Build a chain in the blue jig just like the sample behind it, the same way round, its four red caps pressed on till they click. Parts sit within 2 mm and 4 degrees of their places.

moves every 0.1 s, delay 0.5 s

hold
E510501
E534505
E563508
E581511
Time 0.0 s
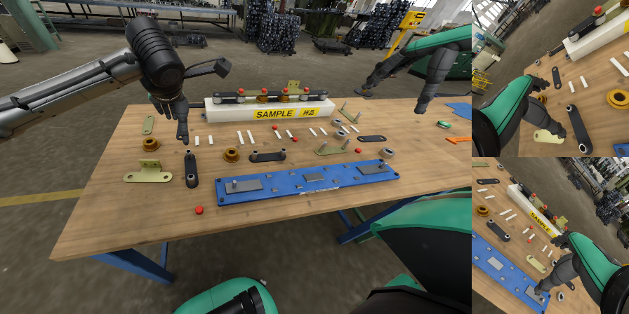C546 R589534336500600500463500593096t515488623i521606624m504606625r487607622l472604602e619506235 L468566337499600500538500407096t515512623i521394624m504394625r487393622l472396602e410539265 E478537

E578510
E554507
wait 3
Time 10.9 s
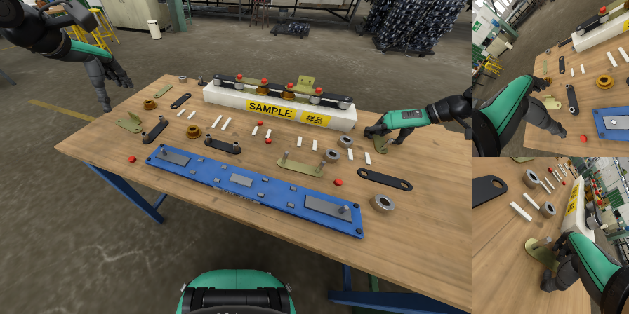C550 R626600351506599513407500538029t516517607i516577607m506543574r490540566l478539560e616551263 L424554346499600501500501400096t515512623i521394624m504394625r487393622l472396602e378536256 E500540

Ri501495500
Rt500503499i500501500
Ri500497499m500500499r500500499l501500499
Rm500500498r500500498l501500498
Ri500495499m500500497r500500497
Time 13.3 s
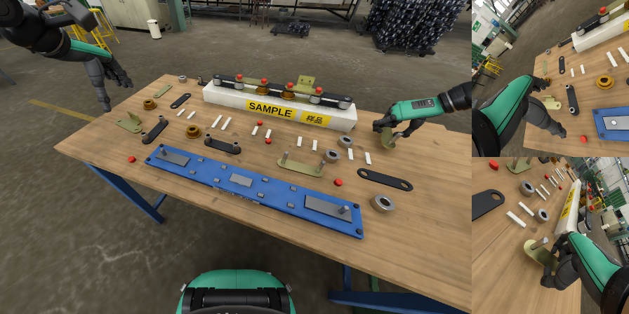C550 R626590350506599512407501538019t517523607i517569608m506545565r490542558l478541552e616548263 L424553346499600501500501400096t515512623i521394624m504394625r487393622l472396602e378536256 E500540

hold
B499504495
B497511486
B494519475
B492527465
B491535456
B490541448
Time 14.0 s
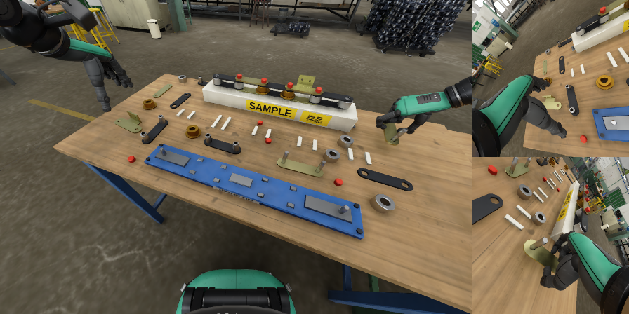C550 R626587350506599512407501537019t518523608i517569608m506545563r490543556l478541551e617546263 L424553346499600501500501400096t515512623i521394624m504394625r487393622l472396602e378536256 E500540

B489546441
B488550435
B487554430
B487556428
B487557427
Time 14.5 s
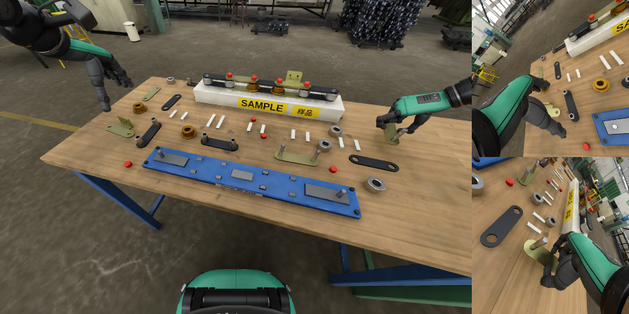C550 R626587350506599512407501538019t518523608i517569608m506545563r490543556l478541551e617546266 L424553346499600501500501400096t515512623i521394624m504394625r487393622l472396602e379536254 E500540

B487556428
B487554430
B487551434
B488547440
B489541447
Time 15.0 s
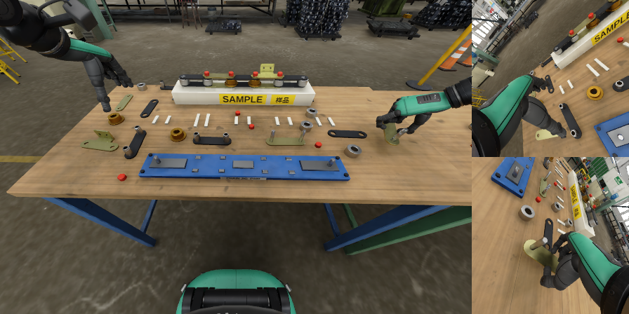C550 R626587350506599512407501538019t518523608i517569608m506545563r490543556l478541551e618546267 L424553346499600501500501400096t515512623i521394624m504394625r487393622l472396602e380536254 E500540

B491535454
B493528463
B495521474
B496512484
hold
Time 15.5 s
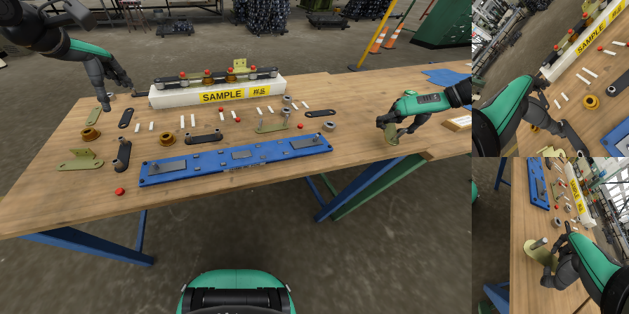C550 R626587350506599512407501538019t518523608i517569608m506545563r490543556l478541551e618546266 L424553346499600501500501400096t515512623i521394624m504394625r487393622l472396602e379536255 E500540

hold
hold
hold
hold
hold
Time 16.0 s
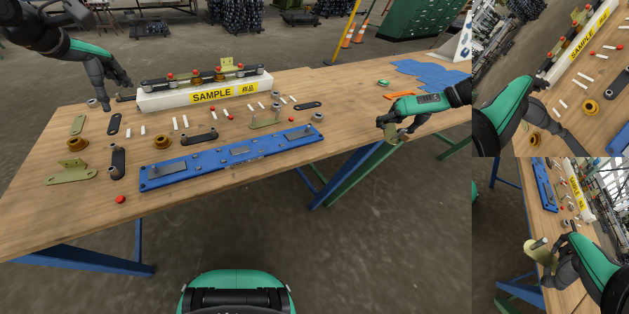C550 R626587350506599512407501537019t518523608i517569608m506545563r490543556l478541551e617546263 L424553346499600501500501400096t515512623i521394624m504394625r487393622l472396602e379536256 E500540

hold
hold
R498493499
R493488499500501500500
R486489499500504500500t500515494i502487494
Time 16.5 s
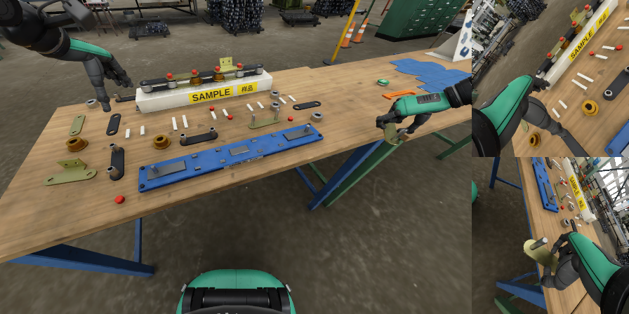C550 R626587350506599512407501537019t518523608i517569608m506545563r490543556l478541551e617546263 L424553346499600501500501400096t515512623i521394624m504394625r487393622l472396602e378536256 E500540

R479494498500505500500
R471497497500507501500
R465498497500509501500
R458498496500510501500
R453498496500511501500
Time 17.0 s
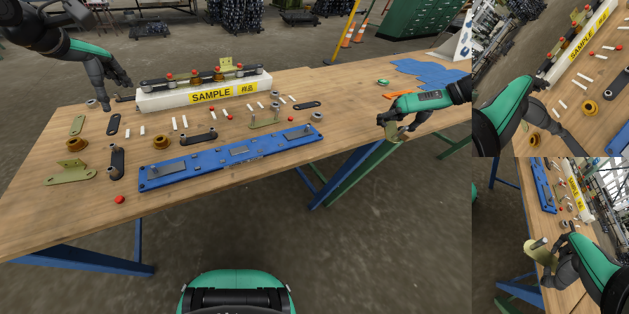C550 R624584350506599512408501539019t518523608i517569608m506545563r490543556l478541551e617545262 L424553346499600501500501400096t515512623i521394624m504394625r487393622l472396602e378536256 E500540

R452498496499511501500
R452499496499511502500
R452499496500511502500
R452499496500511501500e501497499
R452498496500512501500
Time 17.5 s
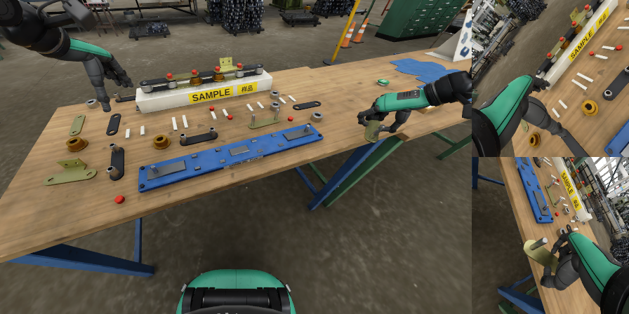C550 R606584349507599511415501552019t517523608i517569608m506545563r490543556l478541551e622546253 L424553346499600501500501400096t515512623i521394624m504394625r487393622l472396602e378536256 E500540

R452497496500512501500
R452498496500511501500
R452498496500511502500
R452499496500512502500
R452499496499512501500
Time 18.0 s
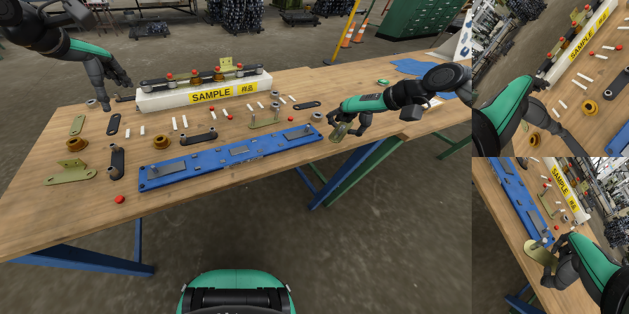C550 R581584347508599508427501569019t517523608i517569608m506545563r490543556l478541551e623545250 L424553346499600501500501400096t515512623i521394624m504394625r487393622l472396602e378536256 E500540

R452498496499511501500
R452498496500511501500
R455499497500511501500
R459500497500510501500
R467504497500508500500
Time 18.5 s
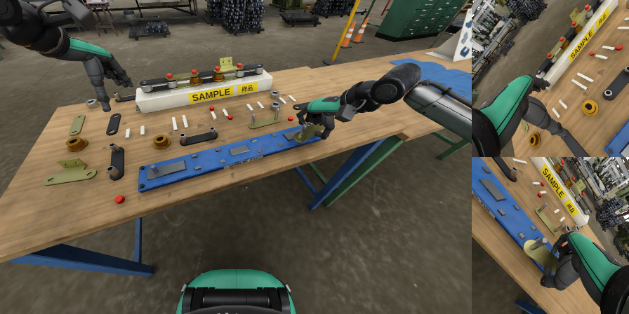C550 R556584345508600506444500583019t517523608i517569608m506545563r490543556l478541551e619549257 L424553346499600501500501400096t515512623i521394624m504394625r487393622l472396602e378536256 E500540

R475509497500506500500
R485512499
R493513499500502500500
R498508499
hold
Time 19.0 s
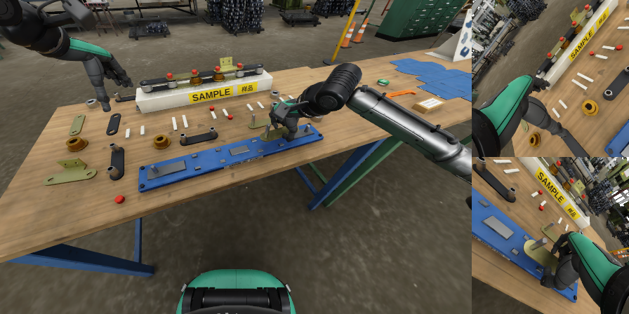C550 R532584343507600504461500592019t517523608i517569608m506545563r490543556l478541551e608556271 L424553346499600501500501400096t515512623i521394624m504394625r487393622l472396602e378536256 E500540

R500499500
Re502496500
hold
hold
hold
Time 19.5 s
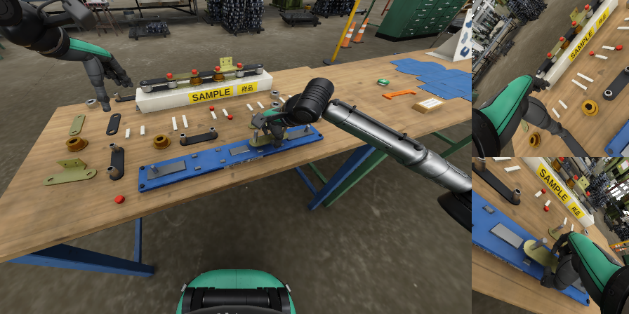C550 R527590343508600503465500594019t517523608i517569608m506545563r490543556l478541551e602560274 L424553346499600501500501400096t515512623i521394624m504394625r487393622l472396602e378536256 E500540

R500502501498499500500
R499505502497499500500
R499507502497499500500
R499507501498499500500
R499507501
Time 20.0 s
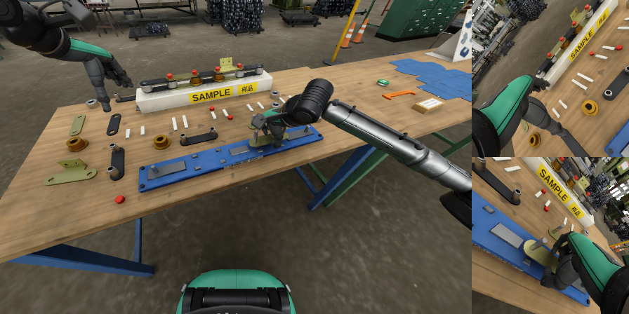C550 R527590343508600503465500594019t517523608i517569608m506545563r490543556l478541551e603559274 L424553346499600501500501400096t515512623i521394624m504394625r487393622l472396602e378536256 E500540

R499507500
hold
R500502499
R500501500
hold
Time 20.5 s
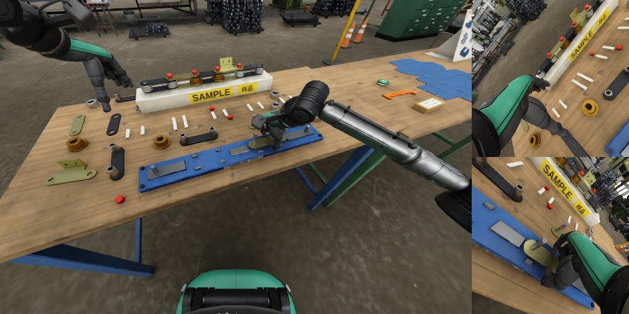C550 R527594344508600499464504593019t517523608i517569608m506545563r490543556l478541551e602560275 L424553346499600501500501400096t515512623i521394624m504394625r487393622l472396602e378536256 E500540

hold
R500502500t500507498i501493498
Rt500499500i500499500
Ri500501500
Rt500498500i500502500
Rt500497500i500503500
Rt500497500i500503500
Rt499494500i499509500m500499504r500499502l501499503
Rt499496500i499509500m500500506r500498506l500499503
Rt499498500i498509500m500500506l501498506
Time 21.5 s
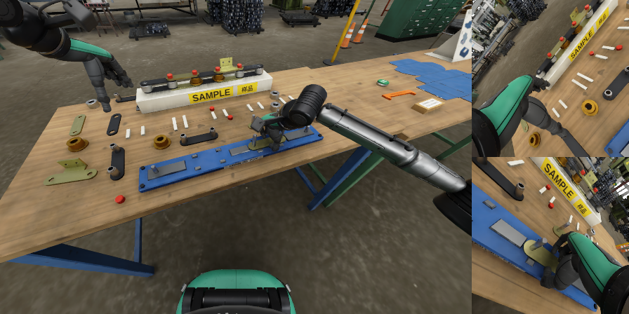C550 R526595344508600499464503593020t517522607i517569608m506545563r490543556l478541551e601561275 L424553346499600501500501400096t515512623i521394624m504394625r487393622l472396602e378536256 E500540

Rm500500506r500499503
Rt500501499m500499505r500500502l500500503
Rr500500502l500500502
Ri499500500m500500502l500500502
Ri500499500r500500502
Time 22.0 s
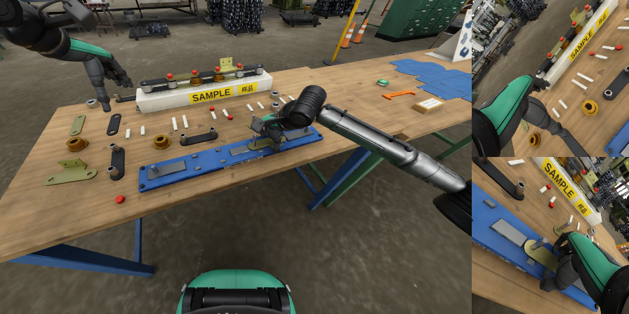C550 R526595344508600499464503593029t516516607i517576607m506544567r490542558l478541553e601561275 L424553346499600501500501400096t515512623i521394624m504394625r487393622l472396602e378536256 E500540

Rr500500502l500500502
R501495500i500498501
R501487500i500498501l501500502
R500477500i500498500
R499468499
R500463502l500500499
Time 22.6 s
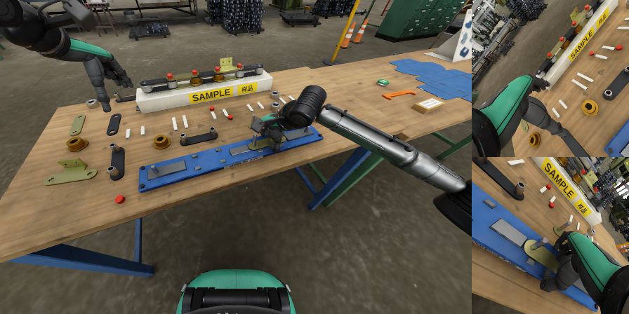C550 R526595344508600499464503593030t516517607i516580607m506544574r490541564l479539559e602561275 L424553346499600501500501400096t515512623i521394624m504394625r487393622l472396602e378536256 E500540

R501464507500500499500
R501472518501500498500
R501486531502500498500
R502497542502500498500
R502502548503500498500r500500501e481493516
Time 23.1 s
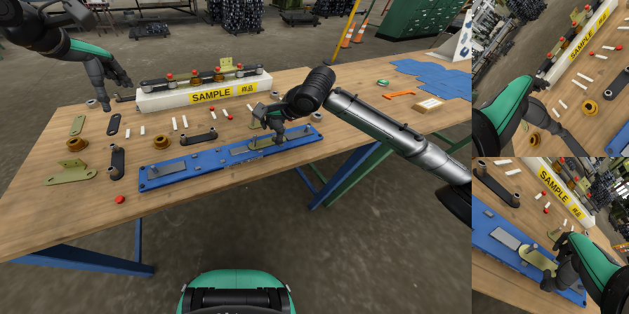C550 R526585344508600499464503593029t516517607i516578607m506544574r490541566l479539561e601558276 L424553346499600501500501400096t515512623i521394624m504394625r487393622l472396602e378536256 E500540

R502506547503500498500
R502511540503499498500
R502515527503499498500
R501517515
R501514506
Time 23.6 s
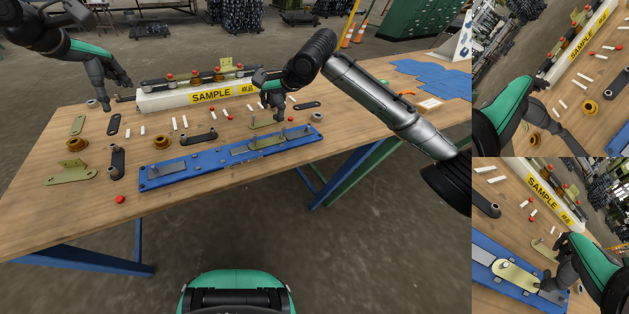C550 R527576358511599501464503593029t516517607i516578607m506544574r490541566l479539560e595554283 L424553346499600501500501400096t515512623i521394624m504394625r487393622l472396602e378536256 E500540

hold
hold
hold
hold
R500500500
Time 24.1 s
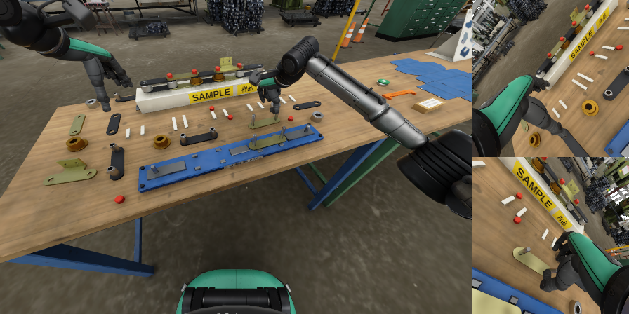C550 R528582374514599505463501593029t516517607i516578607m506544574r490541566l479539560e587553288 L424553346499600501500501400096t515512623i521394624m504394625r487393622l472396602e378536256 E500540

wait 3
R500507499
R500516499
R500523499
R500524500500501500500
R500522500
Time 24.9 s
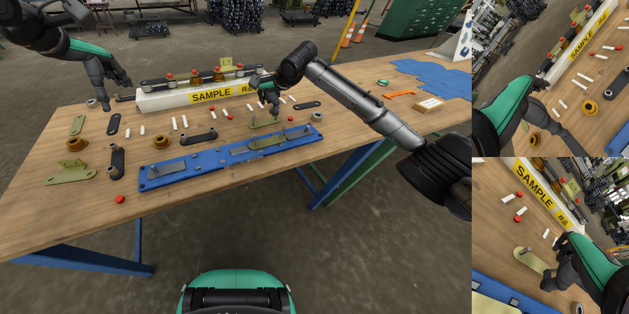C550 R528583374514599505463500593029t516517607i516578607m506544574r490541566l479539560e587553288 L424553346499600501500501400096t515512623i521394624m504394625r487393622l472396602e378536256 E500540

R500520499
R500517500500500500500
R500515500
R500508500
R500503499
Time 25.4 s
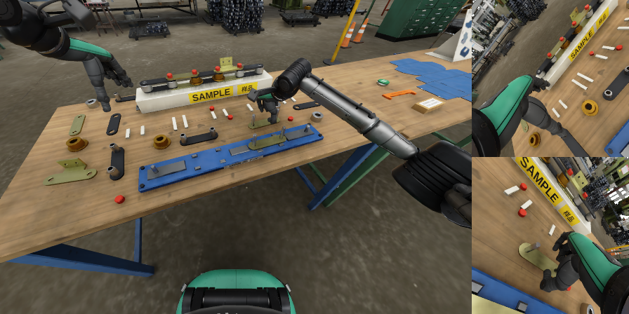C550 R528593374514599505464500593029t516517607i516578607m506544574r490541566l479539560e587557287 L424553346499600501500501400096t515512623i521394624m504394625r487393622l472396602e378536256 E500540

hold
Rt500502500i500498501
Rt500505500i500495501
hold
Rt501504500i501495501
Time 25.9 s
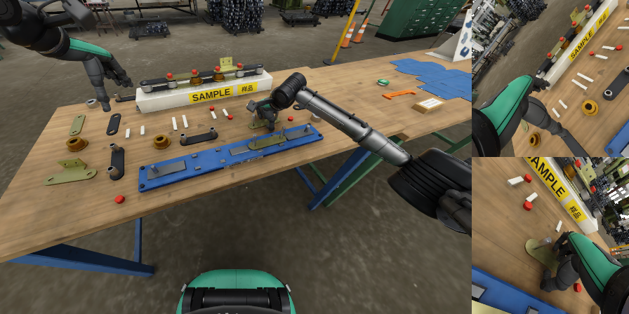C550 R528600374514599505464500593029t516517607i516578607m506544574r490541566l479539560e586560286 L424553346499600501500501400096t515512623i521394624m504394625r487393622l472396602e378536256 E500540

Ri501495500
Ri501495500
Rt500501500i500495500
Rt500502500i500500501
Rt500499499
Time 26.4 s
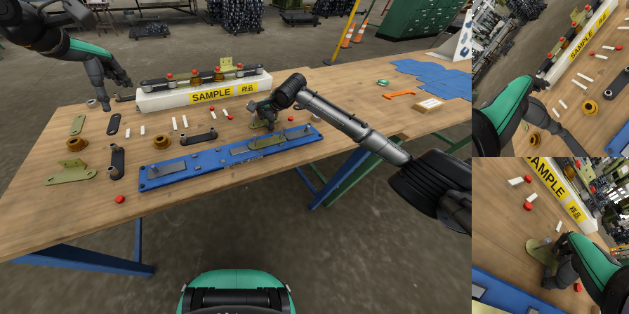C550 R528600374514599505464500593023t516521607i516574607m506544574r490541566l479539560e587560286 L424553346499600501500501400096t515512623i521394624m504394625r487393622l472396602e378536256 E500540

Rt500503499i500497499m500500499r500500498l500500499
Rm500500498r500500497l500500498
Ri500496499m500500497l500500497
Rt500503499m500500497r500500498
Rt500504499i500495499r499500498
Rt500505499i501494499m500500498l500501499
Rm500500498r500501498l500501498
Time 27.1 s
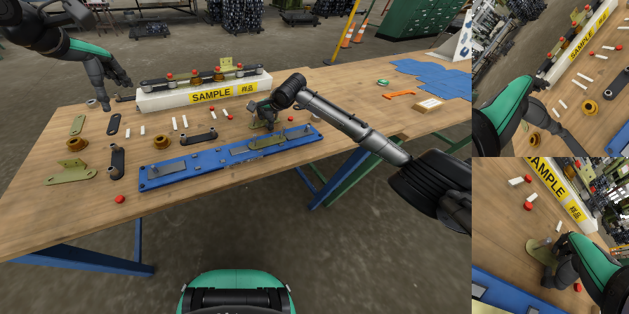C550 R528600374514599505464500593019t517523606i517570607m506544573r490541565l479539559e586560286 L424553346499600501500501400096t515512623i521394624m504394625r487393622l472396602e378536256 E500540

hold
R500501500t500507498i501493498m500500498r500501498
R500497500i501491498l500500499
R500492500t501509497i502491497m500500498r500500498l500500499
R500485500e502491503
R500479499t501511496i502489495m500501498r500501498l500501499
R499475498
R497474496
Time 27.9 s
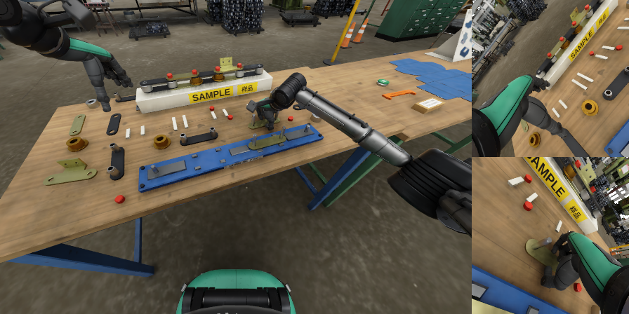C550 R528599374514599505464500593019t517523606i517570607m506544568r490541561l479540555e586560286 L424553346499600501500501400096t515512623i521394624m504394625r487393622l472396602e378536256 E500540

R492477492t501513495i502487494m500500499r500500499l501500498
R487483486
R480490480499500501500t500514495i502486494m500500498r500501498l500500498
R475495476
R471499471
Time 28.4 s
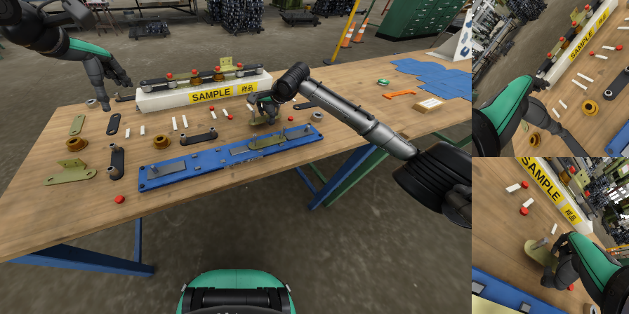C550 R528592373514599505464500593019t517523607i517569608m506545566r490542558l478541553e587557287 L424553346499600501500501400096t515512623i521394624m504394625r487393622l472396602e378536256 E500540

R468499468500500501500
R467500466
R467500466499501501500e489503503
R466499466e486503505
R466499467499500502500e484504505
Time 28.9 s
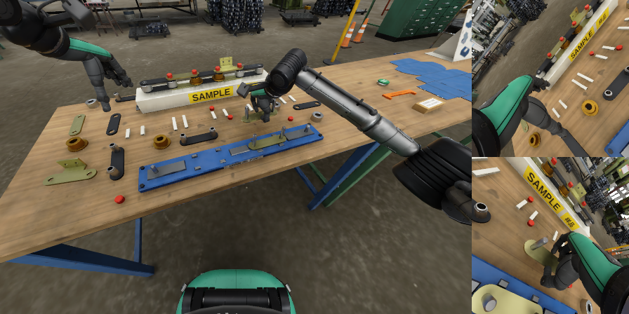C550 R520585366513599504464501593019t517523607i517569608m506545564r490543557l478541551e586556287 L424553346499600501500501400096t515512623i521394624m504394625r487393622l472396602e378536256 E500540

R466500467
R467499467499500501500
R469499468499500501500
R472500471
R476503476500500501500
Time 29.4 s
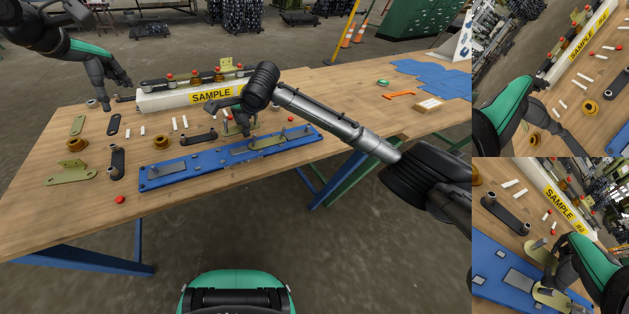C550 R502585348511599504465500594019t517523607i517569608m506545563r490543556l478541551e581559289 L424553346499600501500501400096t515512623i521394624m504394625r487393622l472396602e378536256 E500540

R481505482
R488509488499500501500
R494510494
R498507498
R500502499
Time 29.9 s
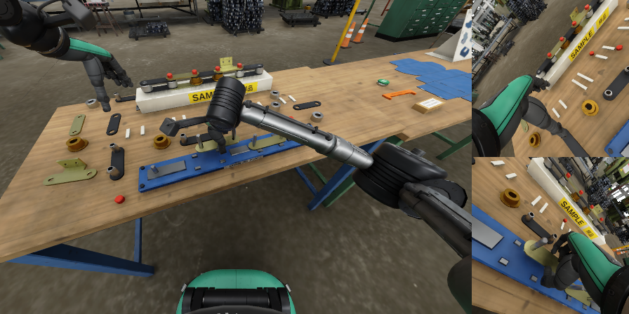C550 R486586332509600503464500593019t517523607i517569608m506545563r490543556l478541551e571562291 L424553346499600501500501400096t515512623i521394624m504394625r487393622l472396602e378536256 E500540

hold
hold
hold
R500502500
R499506501499500500500
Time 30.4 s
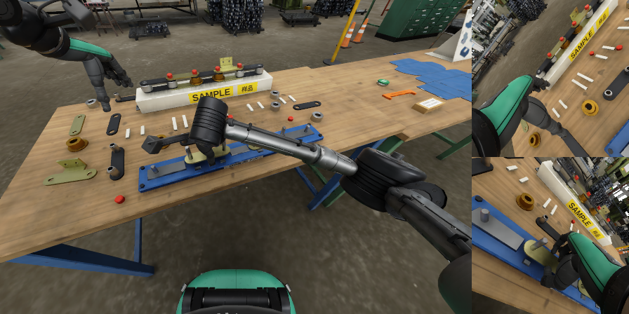C550 R480590326508600503465500594019t517523607i517569608m506545563r490543556l478541551e567564290 L424553346499600501500501400096t515512623i521394624m504394625r487393622l472396602e378536256 E500540

R499508501498500500500
R499507500
R500507500
R500506500e502499500
R500503500
hold
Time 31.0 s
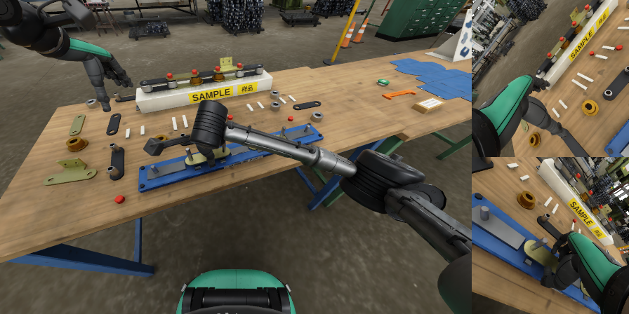C550 R479592326508600502465501594019t517523607i517569608m506545563r490543556l478541551e567565290 L424553346499600501500501400096t515512623i521394624m504394625r487393622l472396602e378536256 E500540

hold
hold
R500502499
hold
hold
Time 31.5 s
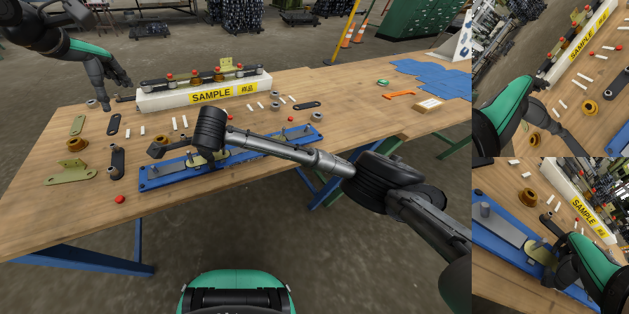C550 R479595326508600501465502594019t517523607i517569608m506545563r490543556l478541551e567566290 L424553346499600501500501400096t515512623i521394624m504394625r487393622l472396602e378536256 E500540

R500503500t500508497i501493497
Rt500500501i500499500
Rt500499500i500501500
Rt500498500i500502500
Rt500497500i500503500
Rt500496500i500504500
Rt499493500i499509500m500499504r500498503l500500502
Rt499496500i498510500m500500506r500499503l500499503
Rm500500506r500498507l501498506
Ri499505500m500500506
Rm500499505r500500504l500500503
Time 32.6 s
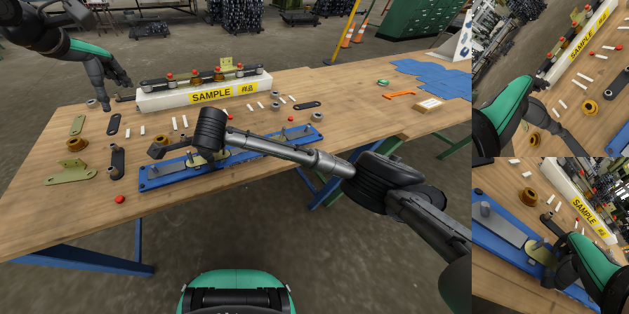C550 R479595326508600501465502594021t517521607i517570608m506545563r490543556l478541551e567566290 L424553346499600501500501400096t515512623i521394624m504394625r487393622l472396602e378536256 E500540

Rr500500502l500500502
Ri499500501m500500502r500500502l500500502
Ri500499501r500499502
Rt500503500i500495500r500499501
R500496500t500505500i501492499m500500497r500500497l501500498
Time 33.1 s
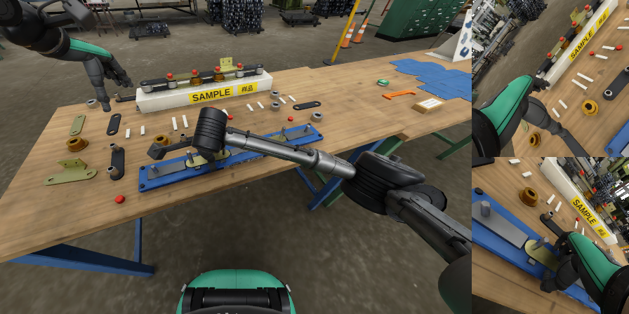C550 R479595326508600501464502593031t516516607i516580607m506544570r490541563l479539556e567566290 L424553346499600501500501400096t515512623i521394624m504394625r487393622l472396602e378536256 E500540

R501488499t500506499i501492498
R500476499t500498500i500501501m500500501r500500501l500500501
R500467500r500500502
R499467501t500496500
R499480501r500500501
hold
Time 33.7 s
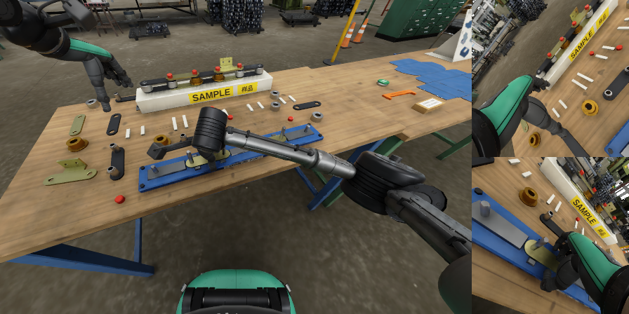C550 R479595326508600501465502593027t516518607i516576607m506544573r490540565l479539559e567566290 L424553346499600501500501400096t515512623i521394624m504394625r487393622l472396602e378536256 E500540

hold
R497500507
R493499514500500501500
R489499522500501502500
R487500529500501503500
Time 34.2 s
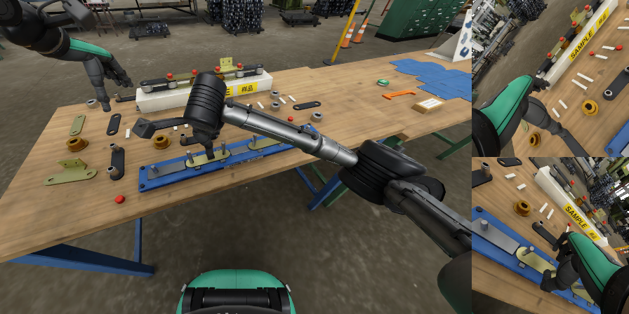C550 R479582326508600501465502593029t516517607i516577608m506544574r490540566l478539560e565561292 L424553346499600501500501400096t515512623i521394624m504394625r487393622l472396602e378536256 E500540

R485500535500501503500
R484500538500501503500
R485504534501501503500
R487510527501501503500
R492514517
